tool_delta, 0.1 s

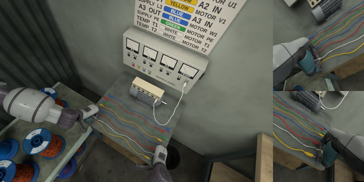R 185 879 92, 0 100 1, 50 -1 86, 0, tips 24 44 133, 27 70 134, 9 54 90. L -214 879 323, 0 100 0, -52 0 -86, 0, tips 24 -43 133, 28 -69 135, 9 -54 90. Base. Camera 879, 7 85 53, 100 -8 0

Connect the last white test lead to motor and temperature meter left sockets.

R499500502501500500500t501505498i501496498m500500496 L500500500500500500500t501495498i501504498m500500496 B500500500
